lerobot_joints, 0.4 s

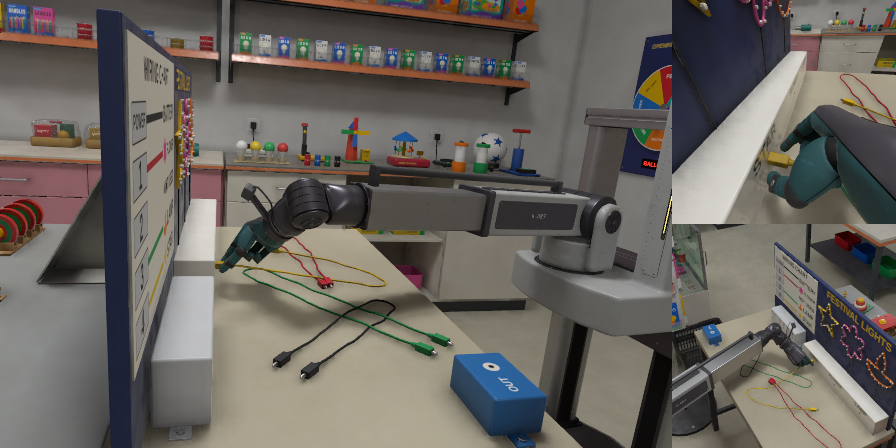R joints -12 94 262 -49 -76 128, 897 19 51, 63 -9 -77, -14 -99 0, 12, tips 15 27 121, 15 74 123, 7 33 76, -8 30 70, -18 31 61. Torso joints 470. Base. Camera 994 972 363, -31 -92 -23, -95 30 7
{"j1.pos": -11.5, "j2.pos": 93.6, "j3.pos": 261.7, "j4.pos": -49.3, "j5.pos": -76.4, "j6.pos": 128.1, "grip.pos": 13, "thumb_x.pos": 14.8, "thumb_y.pos": 26.8, "thumb_z.pos": 121.2, "index_x.pos": 15.2, "index_y.pos": 73.9, "index_z.pos": 122.9, "middle_x.pos": 7.0, "middle_y.pos": 33.2, "middle_z.pos": 76.4, "ring_x.pos": -8.4, "ring_y.pos": 29.9, "ring_z.pos": 69.7, "little_x.pos": -18.0, "little_y.pos": 30.7, "little_z.pos": 61.5, "t1.pos": 469.6, "forward.pos": 0.0, "left.pos": 0.0, "turn_left.pos": 0.0}

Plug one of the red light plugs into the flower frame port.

{"j1.pos": -12.0, "j2.pos": 95.7, "j3.pos": 241.3, "j4.pos": -48.8, "j5.pos": -77.9, "j6.pos": 126.3, "grip.pos": 14, "thumb_x.pos": 14.6, "thumb_y.pos": 25.3, "thumb_z.pos": 122.2, "index_x.pos": 15.0, "index_y.pos": 70.8, "index_z.pos": 123.0, "middle_x.pos": 5.8, "middle_y.pos": 35.8, "middle_z.pos": 86.5, "ring_x.pos": -8.4, "ring_y.pos": 31.5, "ring_z.pos": 75.1, "little_x.pos": -17.1, "little_y.pos": 31.0, "little_z.pos": 69.0, "t1.pos": 469.7, "forward.pos": 0.0, "left.pos": 0.0, "turn_left.pos": 0.0}
